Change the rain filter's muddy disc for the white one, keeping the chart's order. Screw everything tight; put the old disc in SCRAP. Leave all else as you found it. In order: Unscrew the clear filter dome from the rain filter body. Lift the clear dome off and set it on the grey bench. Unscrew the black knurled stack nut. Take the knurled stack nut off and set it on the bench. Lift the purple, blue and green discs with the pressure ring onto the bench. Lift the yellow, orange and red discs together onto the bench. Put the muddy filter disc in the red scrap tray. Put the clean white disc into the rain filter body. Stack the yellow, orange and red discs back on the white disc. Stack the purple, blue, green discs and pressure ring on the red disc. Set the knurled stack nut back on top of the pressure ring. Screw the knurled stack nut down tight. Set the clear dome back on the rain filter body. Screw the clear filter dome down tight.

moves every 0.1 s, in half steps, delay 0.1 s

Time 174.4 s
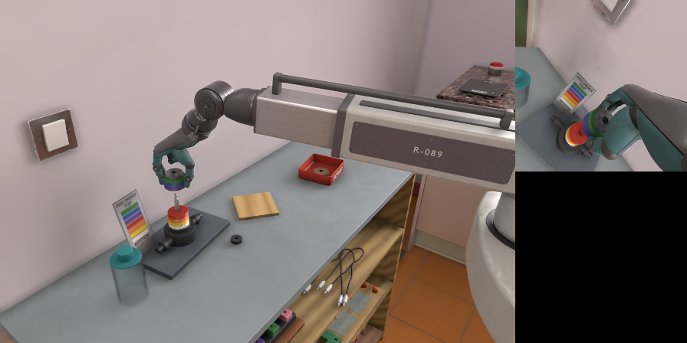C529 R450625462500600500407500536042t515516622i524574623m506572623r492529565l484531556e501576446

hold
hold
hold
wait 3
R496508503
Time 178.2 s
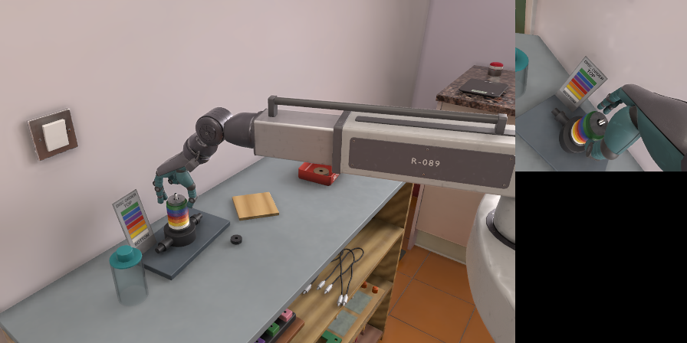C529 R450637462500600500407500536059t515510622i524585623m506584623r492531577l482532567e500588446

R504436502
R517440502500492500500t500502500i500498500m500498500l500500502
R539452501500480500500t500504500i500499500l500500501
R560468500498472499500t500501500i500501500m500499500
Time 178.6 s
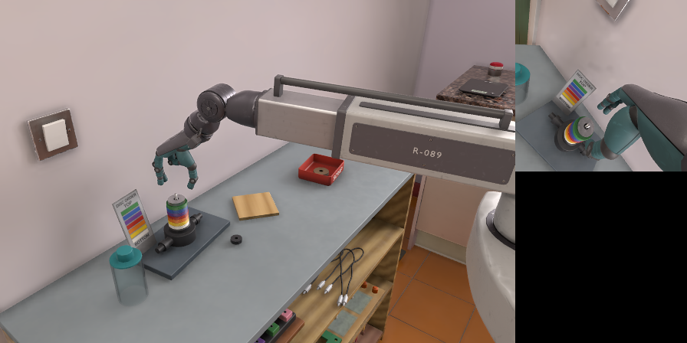C529 R452624462500600500405500532057t515511622i524584623m506583623r492531578l482532570e502577447

R569486500498466499500t500502500i500498500m500498500
R571516501498466499500t500503500i500497500m500496500
R564552500500468500500
R560578500500472500500t500503500i500497500m500496500
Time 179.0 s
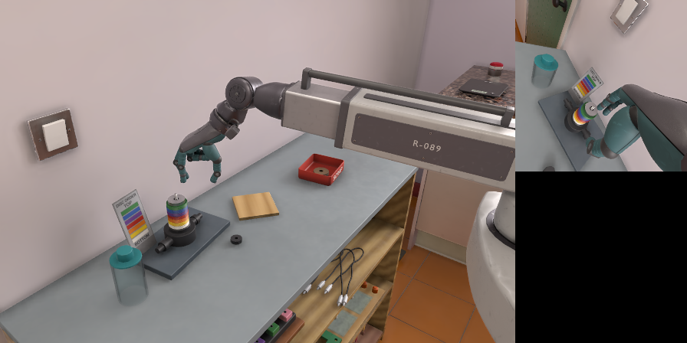C529 R467624462499600500400499509052t515515622i524582623m506580623r492531578l482532570e515575451

R553588501498474499500t500502500i500497500
R551592500499476497500t500502500m500497500
R551594500501476498500t500502500i500497500
R547590500500476500500t500502500i500496500m500498500
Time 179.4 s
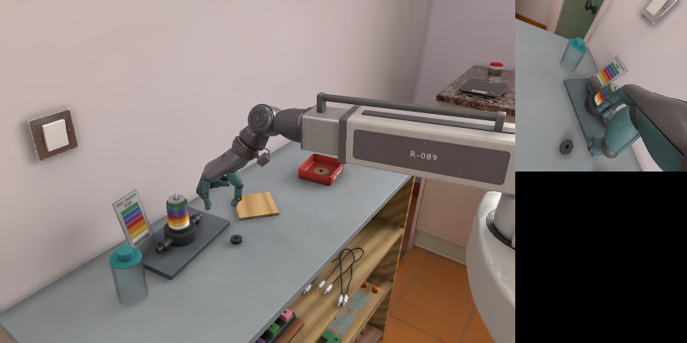C529 R478643462500600500400500491046t515517622i524579623m506577623r492531578l482532570e526589455

R540580499498480499500t500502500
R529564500499486497500t500504499m500497499r500500499
R515548501t500501500m500500499r500501500
R504532502m500501500
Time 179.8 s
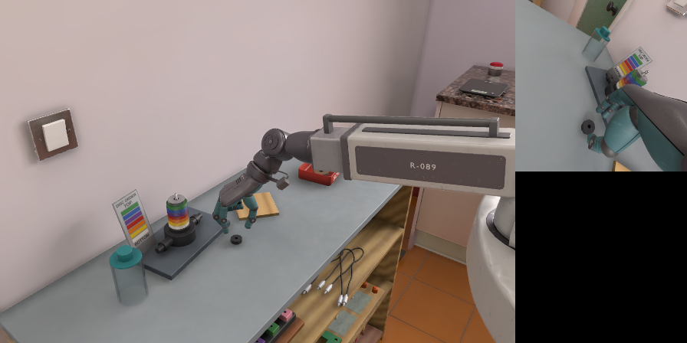C529 R486658462500600500403500478040t515520622i524575623m506574623r492531578l482532570e532603457

R499514502500500500500
hold
hold
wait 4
R495510497t500501500i500499500m500498500
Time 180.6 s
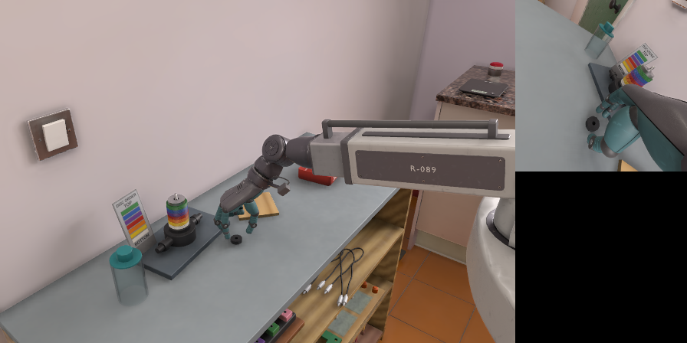C529 R486661462500600500403500478041t515519622i524575623m506576623r492532578l482532570e532606458

R491520496
R492524498m500499500
R496522500t500501500
R499516502
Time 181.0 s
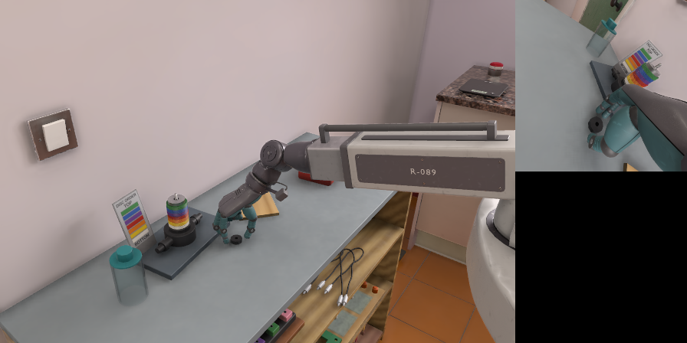C529 R485665461500600500403500478039t515520622i523574623m506574623r492532578l482532570e531609457

hold
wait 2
Rt500503500i500495500m500496500
Rt500505500i500493500m500495500
Ri500493500m500495500
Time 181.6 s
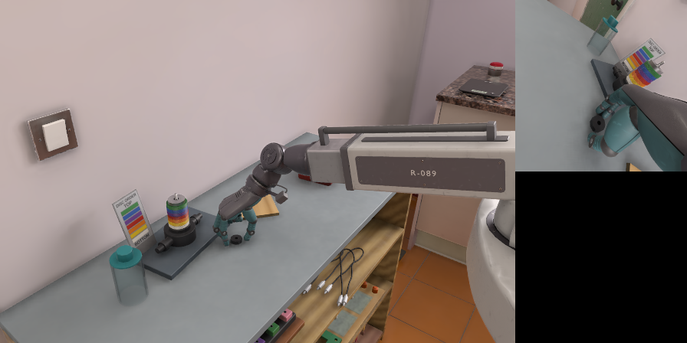C529 R485666461500600500403500478037t515521622i523573623m506574623r492532578l482532570e531610457

Rt500505500i500493500m500495500
Rt500505500i500493500m500495500
Ri500493499m500495500
Rt500501500i500499500m500495500
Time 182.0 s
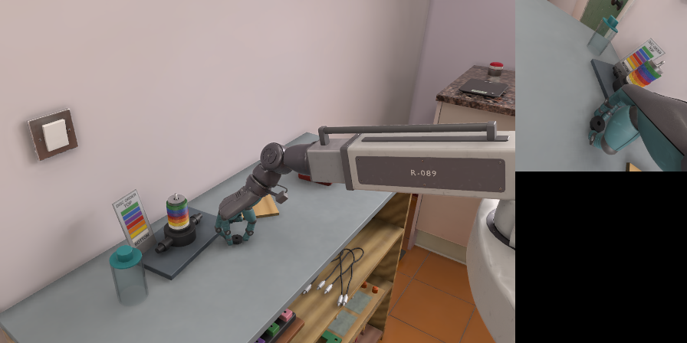C529 R485666461500600500403500478026t515525622i524565623m506567623r492532578l482532570e531610457

Rm500495500
Rt500506498i499496499m500498499r500499499
Rt501513496i499492498m500496497r500499496l501500498
Rt501520494i499489498m500493497l501499496
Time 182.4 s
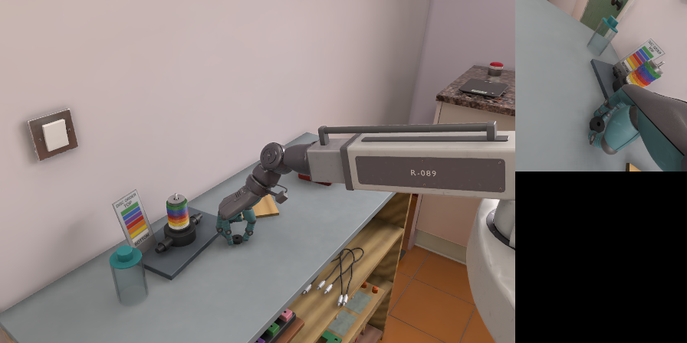C529 R485666461500600500403500478024t515525623i524564623m506564623r492532578l482532570e531610457

Rt502521494m500492497r500499496l502499496
R497494501t502520494r500499496l502499496
R497478501500498500500m499491497r500499496l502500496
R493462501500496500500t502517495i498492498m499492497r500499496l501499496
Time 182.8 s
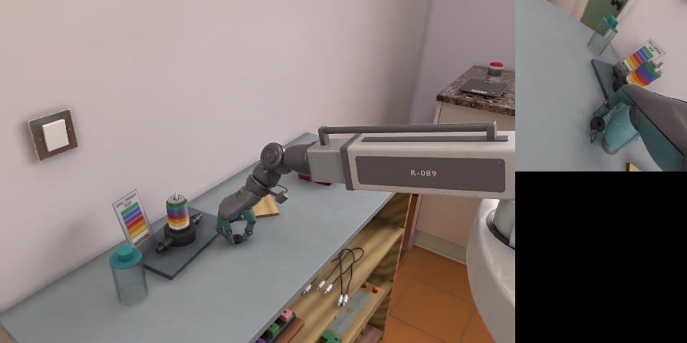C529 R485666461500600500403500478021t515527622i524562623m507564623r492530574l483531565e531610457

R486452502500494500500t503514496i498494498m499493497r500499496l501499496
R475440501500490500500r500499496l500499496
R462424501500482500500m500494498r500499496
R450414503500476500500t502515496m500494498r500499496
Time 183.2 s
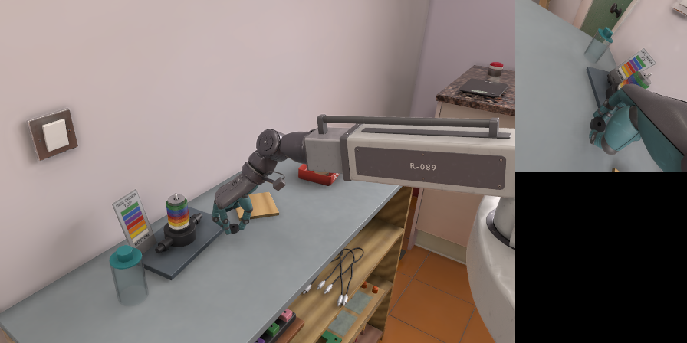C529 R482656461500600500404500473021t515526622i524562623m506563623r492529570l484530560e529602458

R444406502498474499500t502517495i499492498m500493497r500500496l500501499
R443402504498472499500t502519494i499491498m500492497r500500496
R441402503500472500500t503520493i498490497m500491496l500501499
R437412503499470502500r500500497
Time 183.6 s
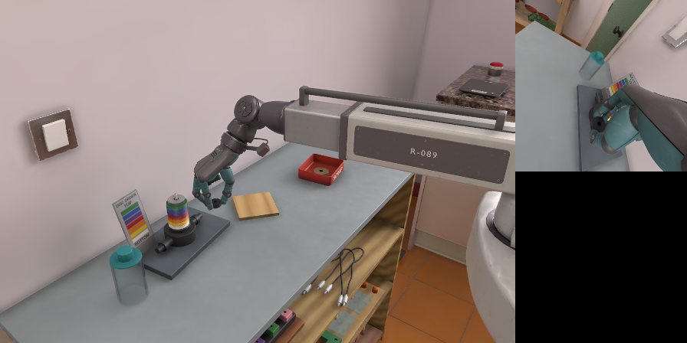C529 R472636461501600500410501456021t515527622i524562623m506564623r492529566l483530558e516586463

R431436500497466501500
R428468503498466499500
R428500503500466500500
R445524503500474500500
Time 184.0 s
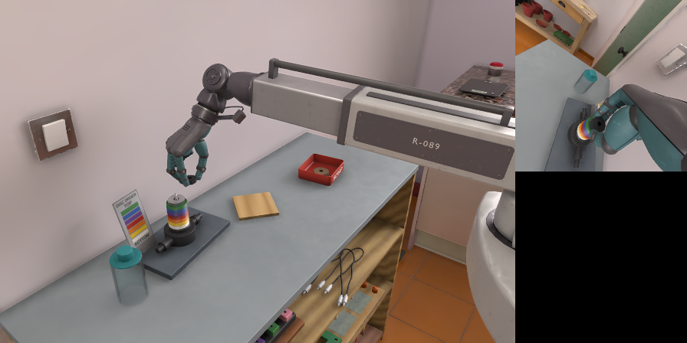C529 R458622461500600500423500436021t515527622i523562623m507564623r492529564l483531557e498574469

R472534502500486500500
R491528500
Rt502513497i499492499m499494498
R500504500
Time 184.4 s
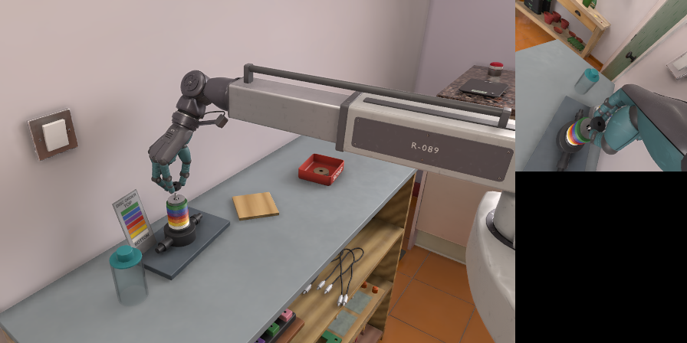C529 R450628462500600500432501427021t515527622i523562623m507564623r492529564l483531557e488579472

R499500502t501513496
hold
hold
hold
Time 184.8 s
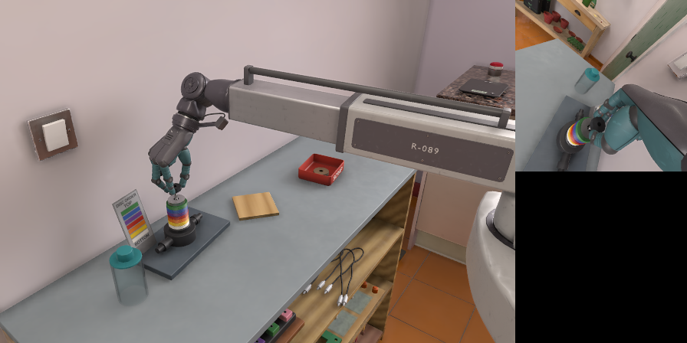C529 R450628461500600500432500427022t515526622i524562623m506563623r492529564l483531557e488579472

hold
R500506500
R501510498
R499512497500506500500
R498510499500514500500
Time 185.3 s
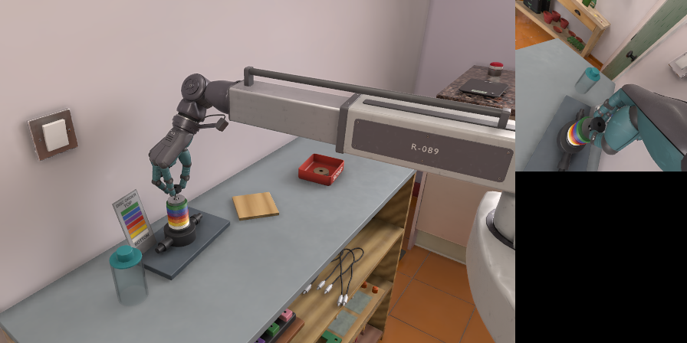C529 R450629461500600500432500427022t515526622i524562623m506563623r492529564l483531557e488580472

R499508502500516500500
R499506502500514500500t503515496i499494499
R500504500500510500500
R500502500
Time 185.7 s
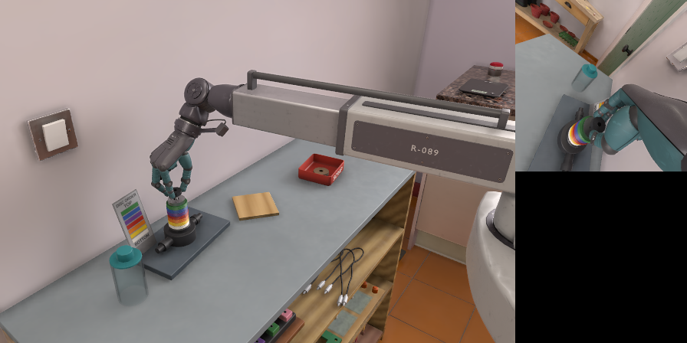C529 R450631461500600500425500434022t515526622i524562623m506563623r492529564l483531557e490582470

hold
hold
R500506500500502500500
R500512500500510500500
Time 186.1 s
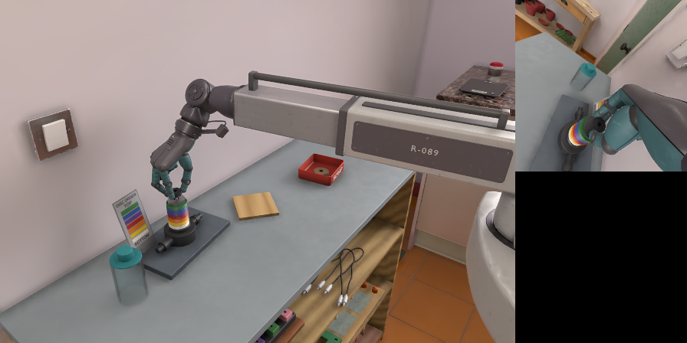C529 R450631461500600500423500436021t515526622i524562623m506563623r492529564l483531557e491582470

R499510502500534500500
R499502502500562500500
R499502502500586500500t503516495i499493498m500493497
R499502502502598501500t503518494i499492498m500492497
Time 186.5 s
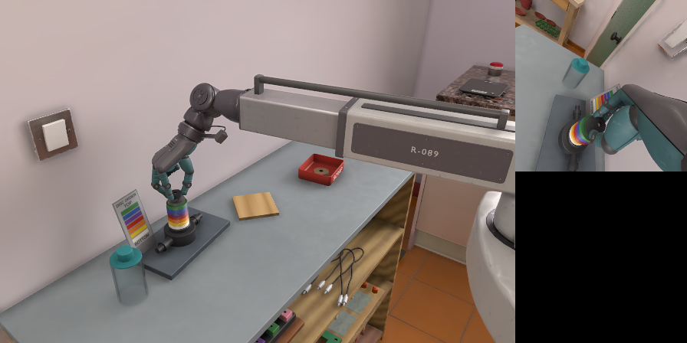C529 R450633461501600500411501455021t515527622i524561623m506563623r492529564l483531557e495583465

R499502502502602501500t503519494i498491498m500491497
R499500502501602503500
R499500502501602503500i498490497
R499500502502604501500m500490496
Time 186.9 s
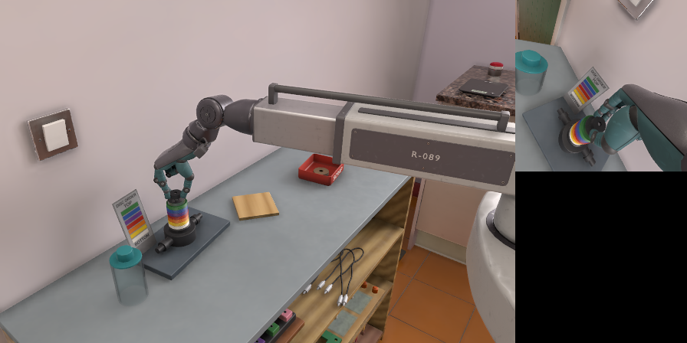C529 R450633461501600499403501524021t515527622i523562623m506564623r492529564l483531557e500583449

R499500502503604499500
R498500504503604499500
R500500504500604500500
R501500503500604500500
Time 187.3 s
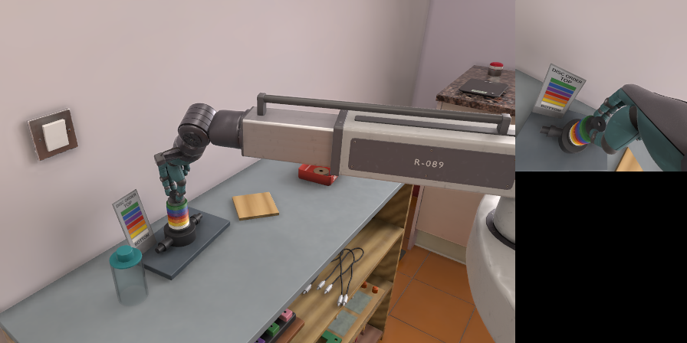C529 R450633462500600499444501583021t515528622i524562623m506564623r492529564l483531557e492583434

R501500503501604498500
R501500503501604498500
R501500503501604498500
R501500503501600498500
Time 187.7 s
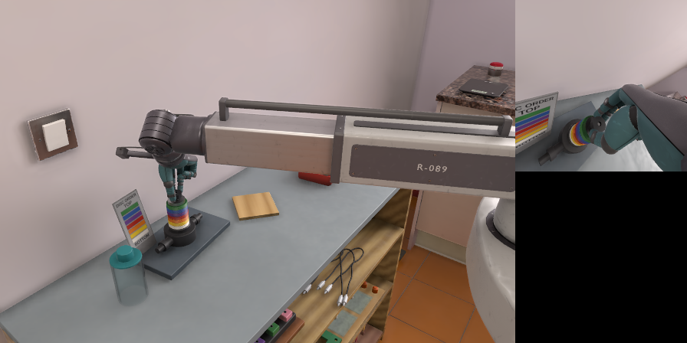C529 R450633462499600499515501599021t516527622i524562623m506564623r492529564l483531557e475583429

R501496503501584498500
R502492501499560497500
R502492501499534497500
hold
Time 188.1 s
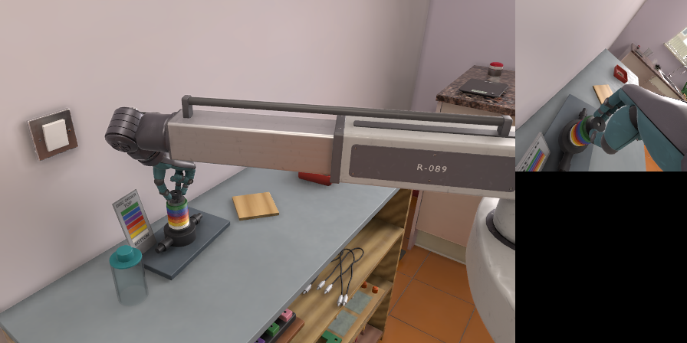C529 R450633462499600500568501573021t516527622i524562623m506564623r492529564l483531557e459583434

hold
R501496498500498500500t501514496i499492498m499493497
R499500497500496500500t500505499i500497500m500497499r500500499
R499500497500492500500t500499500i500501500m500501500r500499500
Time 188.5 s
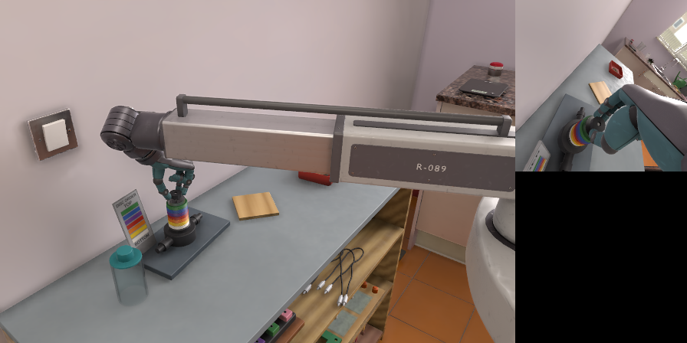C529 R450633462500600500571500570021t516527622i524562623m506564623r492529564l483531557e458583435

R501498498500484500500r499500500
R501500498500464500500t500499500r500501500
R500500500499442502500t499499500i499500500m500500499r500501500
R500500500499414502500t499497500i500504500m500503500
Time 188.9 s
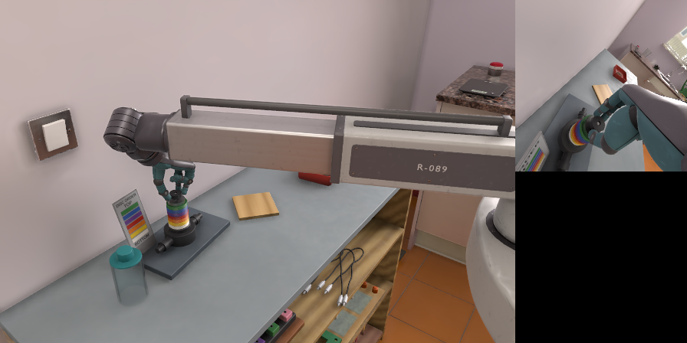C529 R450633462500600500561500579025t516526622i524565623m506566623r492529565l483531557e461583432

R500500500500396500500t499494500i500510500m500508500r500500503l500500503
R500500500500388500500t500495500i500512499m500509500r499501505l500500505
R502500501500386500500t500498500i499506499m500505500r499501506l500501510
R502500501499386502500i500500499m500501500r499500503l500500506
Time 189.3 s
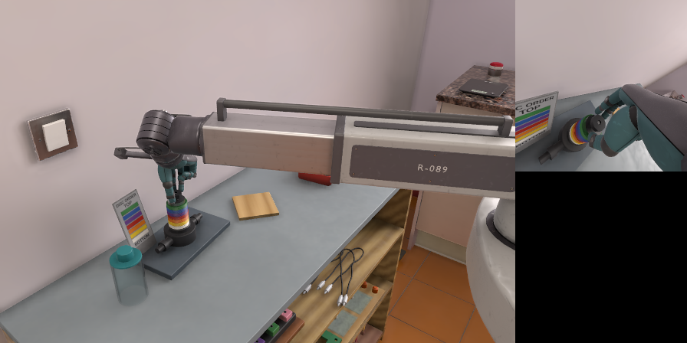C529 R450633462500600499497501600037t515521622i524574623m506573623r492529568l483531559e479583429

R501500503499386502500r500501503
R501500503501388503500i500498500r500501503l500501502
R501500503501388503500r500501503l500501503
R501500503499386502500r500501503
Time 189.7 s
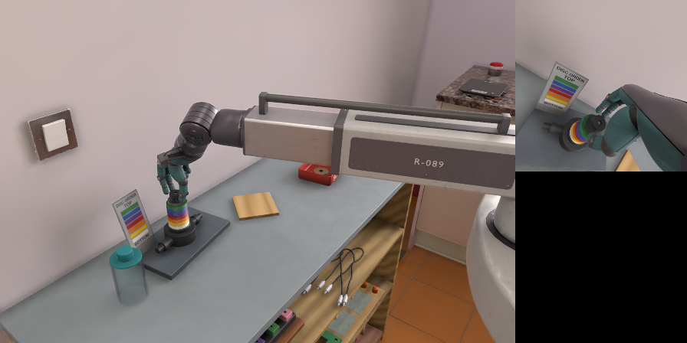C529 R450633461502600499426502567038t515521622i524574622m506574623r492530573l482531565e496583438

R500500504499386502500r500501503l500501502
R498500504497388501500l500501502
R498500504497386501500l500501504
R498500504497386501500l500500503
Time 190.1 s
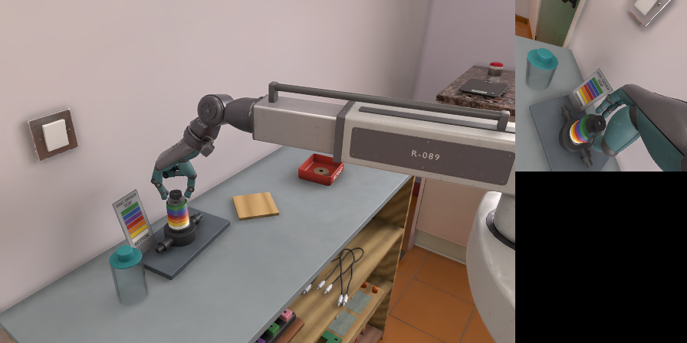C529 R450633461502600501400502493038t515521622i524574623m506574623r492532577l482532568e500583456

R499500502497386501500t500502500m500498500
R499500502496388500500t500505500i500497500m500495500
R499500502496392498500t500505500m500495500
R498500504498420499500t500505500i500497500m500495500
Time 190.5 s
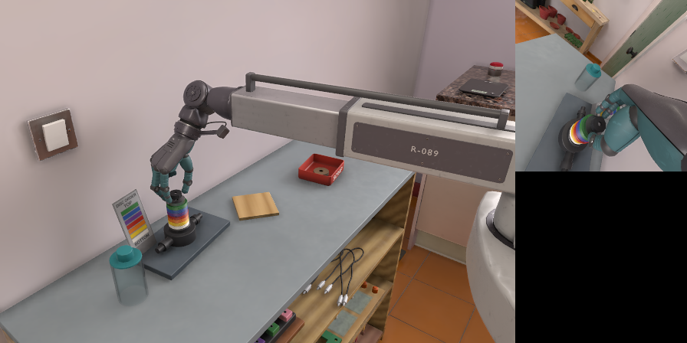C529 R450633461500600501437501422035t515523622i524573623m506572623r492532578l482532570e487583472

R498500504498454499500t499502500i500497500m500495500
R499500502498486499500t499499500m500495500
R500500500498508499500i500497501m500495500
R500500500498534499500i500497501m500500499
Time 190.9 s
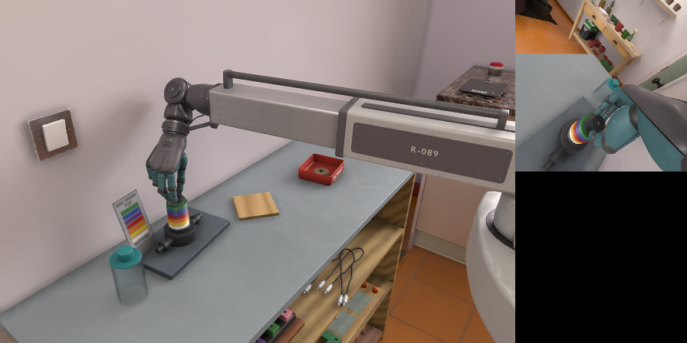C529 R450633462499600500470500404027t515526622i524569623m506566623r492532578l482532570e477583477

R499500502500558500500i500495500
R501500503500582500500i500493499
R502500501500600500500i500492499
R502500501502610501500t501504499i500497499
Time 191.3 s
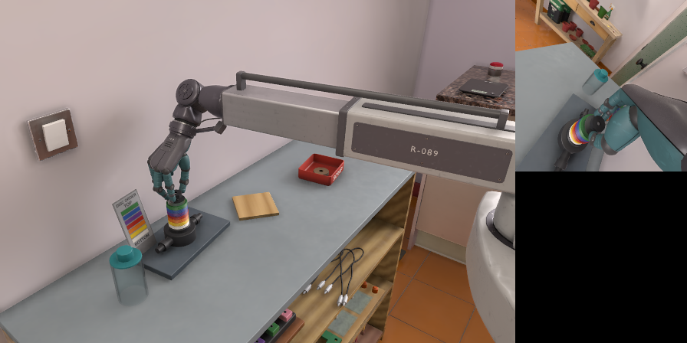C529 R450633462500600500437500423026t515524622i524564623m506566622r492532578l482532570e487583473

R501498503502612501500t501509498i499496499m500497499r500499498l501500499
R500498504502610501500t501513497i498495499m500494499r500499496l501499496
R500498504502612501500t501512497i498493499m500493498l502499496
R501498503504612502500t500509497r500499496l502499496
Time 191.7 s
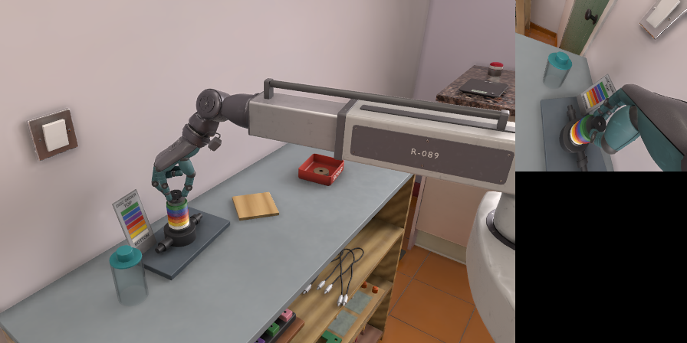C529 R450633461502600499401501490022t515529622i524564623m507567623r492531577l482532569e499583457

R501498503504610502500i499492498r500499496l502500496
R501498503502610501500r500499496l501499496
R501498503502612501500r500499496l501499496
R501496503503612499500m499492497r500499496l501499496
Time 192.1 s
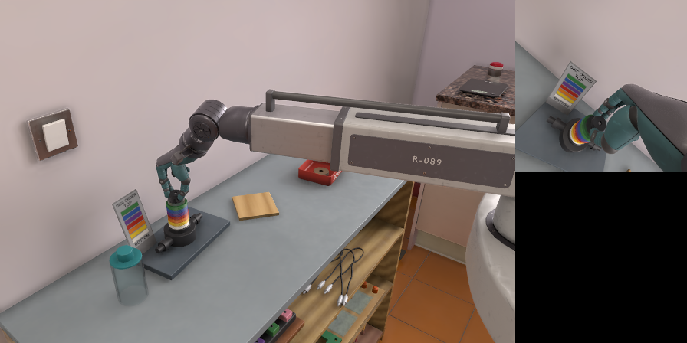C529 R450633461501600498424502564021t516529621i524564623m507567623r492530572l484531563e497583439

R501496503503612499500r500499496
R501496503503612499500r500499496
R504496502503610499500r500499496l500501499
R504496502501612498500
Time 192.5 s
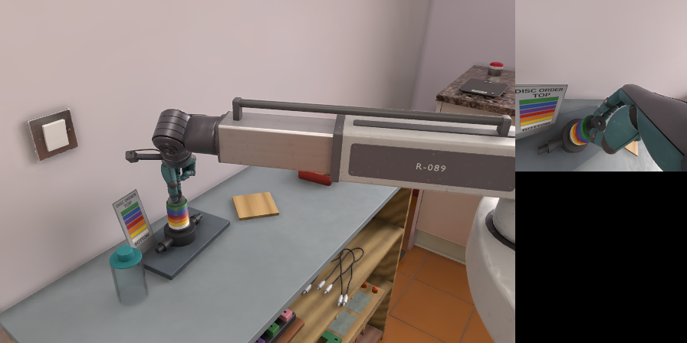C529 R450633462499600499493501600021t516529621i524563623m506567623r492529568l484530559e481583429

R502496501501608498500t499507498i499494499m500495498
R502496501499578497500t499502500i500498500m500499500r500501500l500500501
R503496499499544497500t499500500i500501500m500501500r500500501
R503498499500512500500t500499500
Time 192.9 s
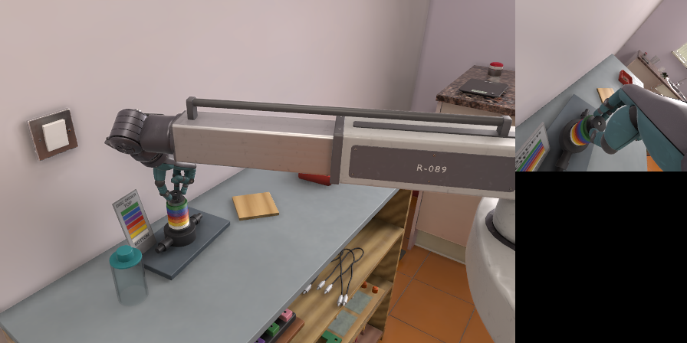C529 R450633462499600500560501580022t516528622i525564623m506567623r492528566l483530558e462583432

R501500498500490500500i499501500m500501500r500500501l501499500
R500500500498464499500t500499500i500501500m500501500
R500500500498440499500t500497500i500504500m500503500
R502500501500416500500t499494500i500511500m500505500r500500503l500500502
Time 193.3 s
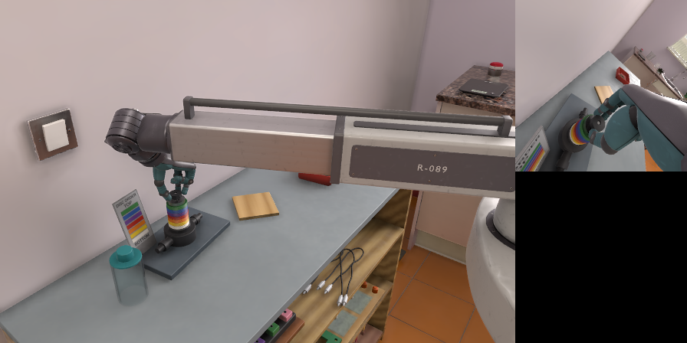C529 R450633462500600499557501582025t516527622i525566623m506568623r493529568l484530558e462583432

R500500500500398500500t499495500i499508499r499501506l499502506
R499498502500388500500i499504499l499501507
R501498503501386503500r499502506l499501507
R502500501501386503500r500501503l500501503
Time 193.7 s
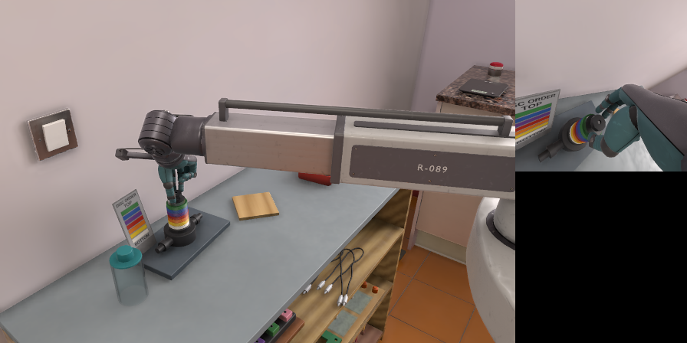C529 R450633461501600498494502600037t515522622i524574623m506573623r492529573l483531563e480583429

R501500503501388503500r500501503l500501502
R499500502501388503500r500501502l500502504
R501498503499388502500
R500498504499388502500
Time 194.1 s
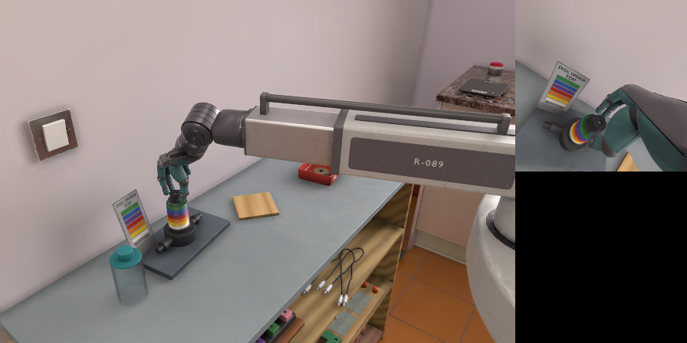C529 R450633461502600499424502565037t515521622i524574623m506573623r492531577l482532568e497583439

R498498504498388504500
R498500504498388504500l500500501
R498500504499388502500
R498500504499388502500
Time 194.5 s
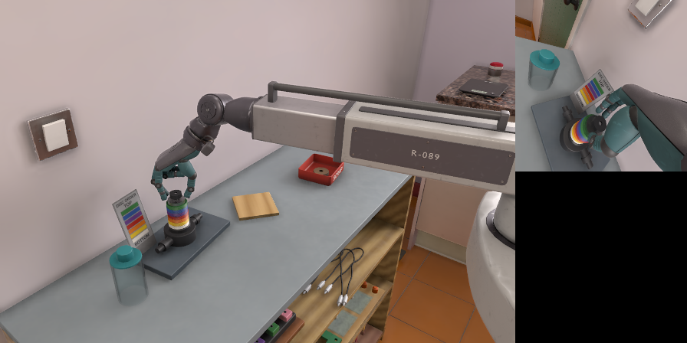C529 R450633461502600500400502490037t515521622i524574623m506573623r492531578l482532570e499583457

R498500504499388502500t500501500m500498500
R498500504497386501500t500505500i500496500m500495500
R498500504497394501500m500495500
R498500504497422501500t500504500m500495500
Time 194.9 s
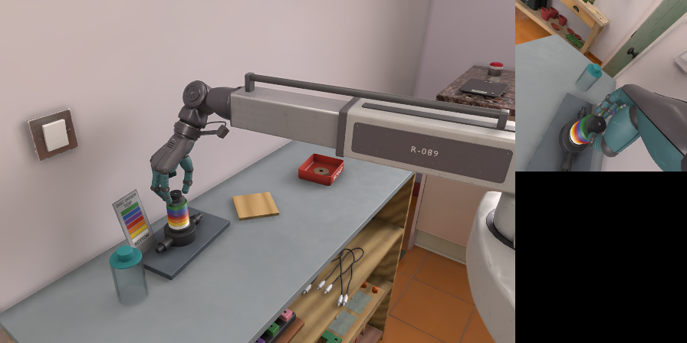C529 R450633461500600501438501422035t515523622i524573623m506571623r492531578l482532570e487583473

R498500504498454499500t500504500i500497500m500495500
R499500502500480500500t499499500i500497500m500495500
Ri500497500m500495500
R497500501500498500500i500497500m500500499
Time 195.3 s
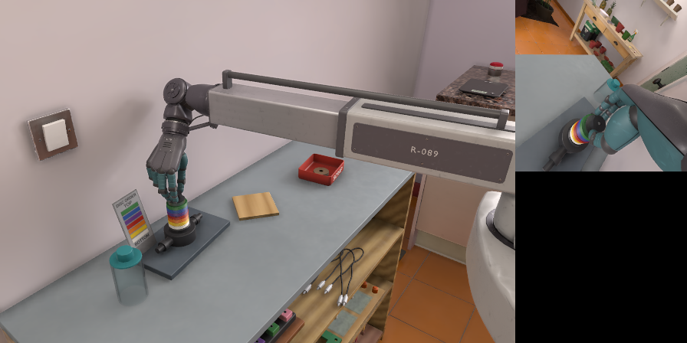C529 R450633462500600500472500404026t516526622i524569623m506566623r492531578l482532570e477583477

Ri500496500m500501499
R499500502
R500500500500502500500i500496500
R500500500500508500500t500504500i499500500m500499500
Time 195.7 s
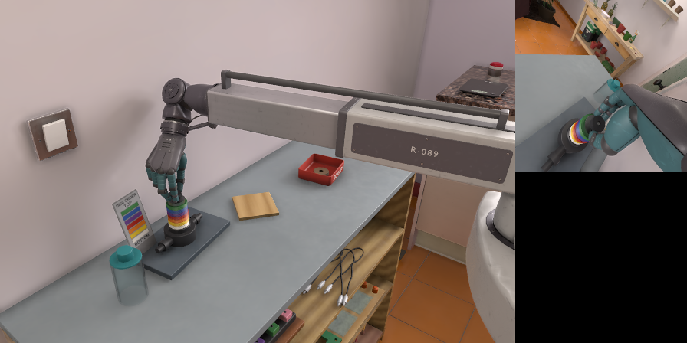C529 R450633462500600500473500404026t515524622i524565623m506566623r492531578l482532570e476583477

R499500502500516500500t501508498i499498499m500496499r500499496l501499498
R501500503500536500500t501506499m500498500l501499496
R500500500500558500500t501506499i500497500m500497500r500499496
R500500500500582500500i500495499m500496499r500499496l501499496
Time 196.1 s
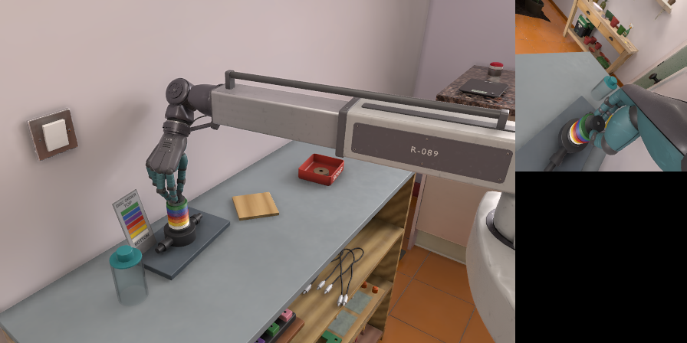C529 R450633462500600500460500408024t515526622i523565623m506565622r492531576l482532568e480583476

R502500501502600501500t501508498r500499496l501499496
R502500501502608501500t501510498r500499496
R502498501501612503500t502511497i499495499m499495498r500499496l501500496
R502498501501612503500t503511497i499494499m499494498r500499496
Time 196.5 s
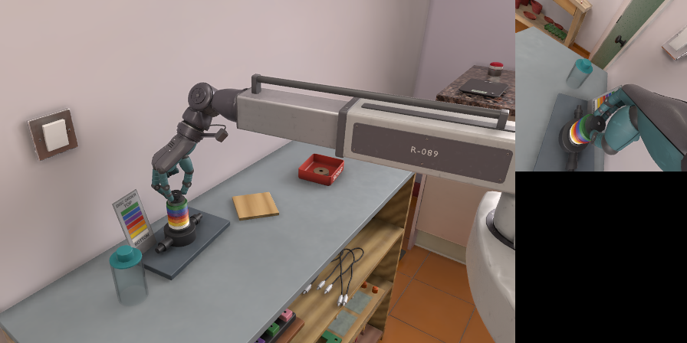C529 R450633462501600500412501452023t514527622i524564623m507565623r492530572l483530563e494583466

R502498501502612501500m500493498r500499496l501500497
R500498500502610501500i499492498m500493497r500499496l501500497
R500498500502612501500r500500496l500500498
R501498498502610501500
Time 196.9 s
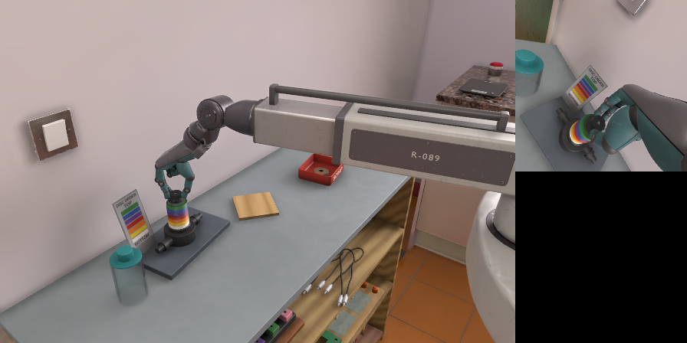C529 R450633462501600498405501530022t514528622i524565623m506565623r492528568l484530559e501583448

R500498500503612499500
R500498500503612499500r500500497l501501499
R498496499503610499500
R498496499503612499500
